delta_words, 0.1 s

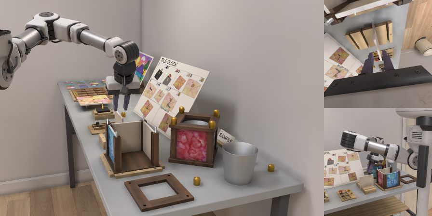R -144 355 1181, -14 92 36, -94 -1 -35, 26. Base. Camera 504, 0 29 96, 100 -1 0

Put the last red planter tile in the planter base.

R left 2 down 13 away 4 B500500500
